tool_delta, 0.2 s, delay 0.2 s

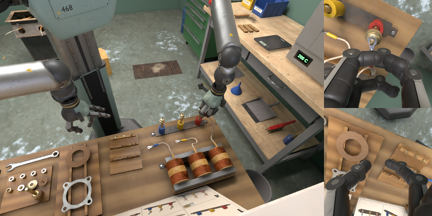R -304 606 395, 0 100 0, 74 0 67, 22, tips 0 -20 145, 23 102 129, 0 19 146, -23 102 129. L 235 649 509, -5 100 -2, 82 5 57, 3, tips 0 0 132, 23 22 97, 0 -20 134, -23 22 98. Base. Camera 762, 2 77 64, 100 -3 0

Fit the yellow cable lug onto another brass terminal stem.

R500500500t500500500i500500500m500500500r500500500 L500500500500500500524t500518502i500500501m500493506r500500501 B500500500
